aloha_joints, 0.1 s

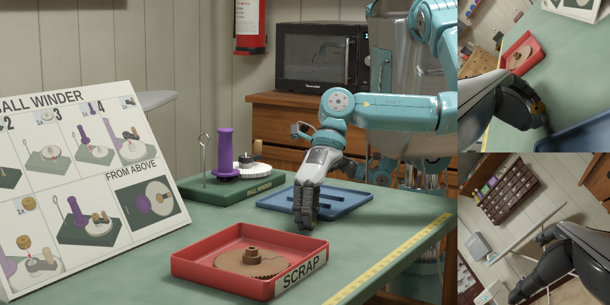R joints -23 18 -3 47 23 83 86, 220 -386 745, 89 46 5, 42 -86 29, 96, tips 15 -12 123, 21 106 124, 4 106 125. L joints -2 58 6 102 23 -79 71, 408 574 866, 0 0 -100, -47 -88 0, 24, tips 15 -27 125, 21 -66 126, 4 -65 125. Torso joints 324. Base. Camera 612 1784 1270, -4 -97 -22, -100 5 0
[-0.037, 1.016, 0.099, 1.775, 0.410, -1.384, 1.247, 0.25, 0.015, -0.027, 0.125, 0.021, -0.066, 0.126, 0.004, -0.065, 0.125, -0.395, 0.313, -0.048, 0.813, 0.395, 1.444, 1.496, 1.00, 0.015, -0.012, 0.123, 0.021, 0.106, 0.124, 0.004, 0.106, 0.125, 0.324, 0.000, 0.000, 0.000]

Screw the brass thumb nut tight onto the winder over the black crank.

[-0.037, 1.016, 0.099, 1.775, 0.410, -1.384, 1.247, 0.08, 0.017, -0.039, 0.121, 0.020, -0.060, 0.123, 0.004, -0.064, 0.123, -0.395, 0.313, -0.048, 0.813, 0.395, 1.444, 1.496, 1.00, 0.015, -0.012, 0.123, 0.021, 0.106, 0.124, 0.004, 0.106, 0.125, 0.324, 0.000, 0.000, 0.000]
